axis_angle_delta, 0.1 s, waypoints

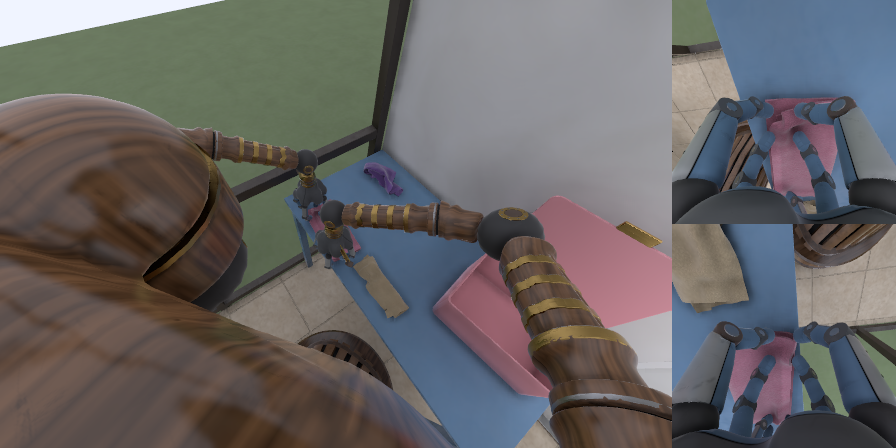R 409 276 826, 0 0 -100, -30 95 0, 45, tips 0 -32 179, 32 0 179, 0 32 179, -32 0 178. L 526 473 826, 0 0 -100, 96 28 0, 48, tips 0 34 179, 34 0 179, 0 -33 179, -34 0 179. Base. Head 35 58. Camera 93 45 1684, 43 30 -85, 57 -82 0

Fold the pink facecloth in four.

right position: -0.1 -0.7 1.0; rotation: -0.15 0.07 0.99 0.4; gripper: 4.5; thumb: 0.0 -0.1 0.0; index: 0.0 0.0 0.0; middle: 0.0 -0.1 0.0; ring: 0.0 0.0 0.0
left position: 0.0 0.3 0.8; rotation: 0.09 -0.05 0.99 0.5; gripper: 4.8; thumb: 0.0 0.0 0.0; index: 0.0 0.0 0.1; middle: 0.0 0.0 0.0; ring: 0.0 0.0 0.0
base: 0.0 0.0 0.0
head: -0.1 0.0
